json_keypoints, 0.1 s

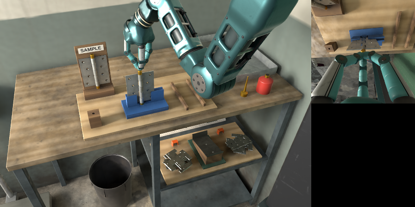R 496 37 202, 3 3 -100, -78 -63 -4, 0, tips 0 -6 152, 6 3 152, -6 3 152. Base. Camera -194 428 698, 64 -42 -64, -56 -83 -2
{"arm": {"points": [492.3, 33.8, 321.4, 504.1, 43.6, 202.0, 488.6, 31.1, 201.1], "thumb": [0.0, -6.0, 151.6], "index": [6.0, 3.4, 152.0], "middle": [-5.8, 3.3, 152.2]}, "base": [0.0, 0.0, 0.000]}

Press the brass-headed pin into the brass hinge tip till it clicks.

{"arm": {"points": [492.1, 33.8, 321.0, 508.0, 46.9, 201.8, 484.3, 27.8, 200.4], "thumb": [0.0, 4.0, 144.1], "index": [-9.0, -5.1, 140.0], "middle": [9.7, -5.7, 139.7]}}
